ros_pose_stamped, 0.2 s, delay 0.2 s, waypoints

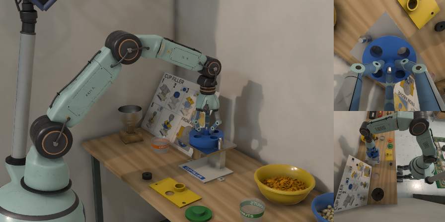R 555 -29 938, -1 -1 -100, -39 92 -1, 24, tips 0 -20 145, 17 10 146, -17 10 145. Base. Camera -334 -1313 1584, 46 82 -34, 87 -49 -1
pose: {position: {x: 0.5548, y: -0.0293, z: 0.9379}, orientation: {x: 0.196, y: -0.981, z: 0.005, w: 0.006}}
gripper: {position: 0.0239}
thumb: {thumb_x: 0.0000, thumb_y: -0.0202, thumb_z: 0.1455}
index: {index_x: 0.0174, index_y: 0.0103, index_z: 0.1455}
middle: {middle_x: -0.0168, middle_y: 0.0099, middle_z: 0.1453}
base: {forward: 0.0000, left: 0.0000, turn_left: 0.000}

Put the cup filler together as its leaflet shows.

pose: {position: {x: 0.5547, y: -0.0293, z: 0.9361}, orientation: {x: 0.196, y: -0.980, z: 0.006, w: 0.008}}
gripper: {position: 0.0096}
thumb: {thumb_x: 0.0000, thumb_y: -0.0147, thumb_z: 0.1430}
index: {index_x: 0.0099, index_y: 0.0057, index_z: 0.1420}
middle: {middle_x: -0.0097, middle_y: 0.0054, middle_z: 0.1417}
base: {forward: -0.0002, left: -0.0001, turn_left: 0.000}
